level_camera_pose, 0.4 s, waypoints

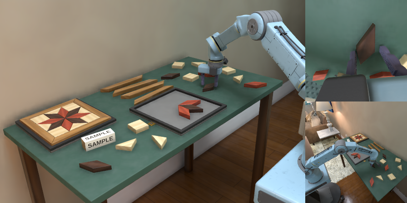R 264 630 1453, 0 100 0, -90 0 43, 52. Base. Camera 659, -2 44 90, 100 4 0
R566658613500600500410500543052 B500500500

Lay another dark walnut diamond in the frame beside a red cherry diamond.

R566660613500600500410500543032
